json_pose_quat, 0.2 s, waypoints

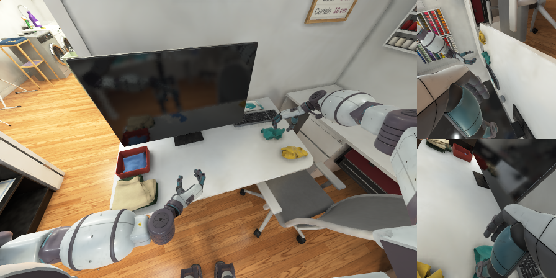R 740 -557 431, -1 0 -100, 42 91 0, 58, tips 21 19 153, 30 97 154, 6 98 155. L 430 62 445, 93 18 -33, -19 98 1, 55, tips 21 -20 153, 30 -96 155, 6 -96 154. Base. Head -5 48. Camera 104 -7 1073, 67 -6 -74, -9 -100 0
{"right": {"position": [0.740, -0.557, 0.431], "rotation": [0.003, -0.215, -0.977, 0.001], "gripper": 0.058, "thumb": [0.021, 0.019, 0.153], "index": [0.030, 0.097, 0.154], "middle": [0.006, 0.098, 0.155]}, "left": {"position": [0.430, 0.062, 0.445], "rotation": [0.575, -0.074, 0.813, 0.057], "gripper": 0.055, "thumb": [0.021, -0.020, 0.153], "index": [0.030, -0.096, 0.155], "middle": [0.006, -0.096, 0.154]}, "base": [0.000, 0.000, 0.000], "head": [-0.086, 0.836]}

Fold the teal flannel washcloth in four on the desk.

{"right": {"position": [0.745, -0.556, 0.430], "rotation": [-0.009, -0.215, -0.977, -0.005], "gripper": 0.059, "middle": [0.006, 0.097, 0.154]}, "left": {"position": [0.430, 0.061, 0.445], "index": [0.030, -0.095, 0.155]}}
